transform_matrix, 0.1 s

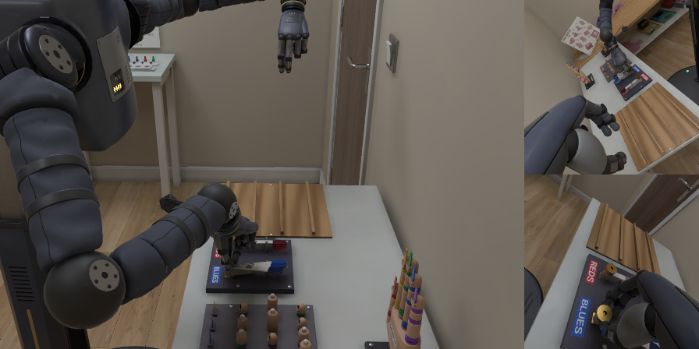R 330 -58 46, -1 0 -100, 22 98 0, 12, tips 14 33 124, 25 64 126, 6 56 123, -10 43 56, -22 42 51. L 428 400 335, 0 0 -100, 0 100 0, 30, tips 15 -24 124, 24 -69 125, 7 -69 125, -10 -40 66, -21 -39 60. Camera 450 -951 699, -5 89 -45, 100 6 0
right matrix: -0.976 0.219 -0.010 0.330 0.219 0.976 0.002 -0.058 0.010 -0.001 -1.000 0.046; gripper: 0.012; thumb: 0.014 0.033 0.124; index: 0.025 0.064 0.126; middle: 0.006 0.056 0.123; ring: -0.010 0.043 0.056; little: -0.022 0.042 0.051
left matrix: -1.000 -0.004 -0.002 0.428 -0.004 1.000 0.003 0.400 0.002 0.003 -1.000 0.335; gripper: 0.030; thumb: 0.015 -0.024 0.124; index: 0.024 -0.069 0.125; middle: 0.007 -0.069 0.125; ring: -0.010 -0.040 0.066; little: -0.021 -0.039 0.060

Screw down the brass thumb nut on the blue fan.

right matrix: -0.792 0.611 0.000 0.328 0.611 0.792 0.004 -0.056 0.003 0.003 -1.000 0.045; gripper: 0.000; thumb: 0.021 0.044 0.121; index: 0.023 0.054 0.123; middle: 0.006 0.057 0.123; little: -0.021 0.042 0.051
left matrix: -1.000 -0.005 -0.001 0.428 -0.005 1.000 0.003 0.401 0.001 0.003 -1.000 0.334; ring: -0.010 -0.041 0.066
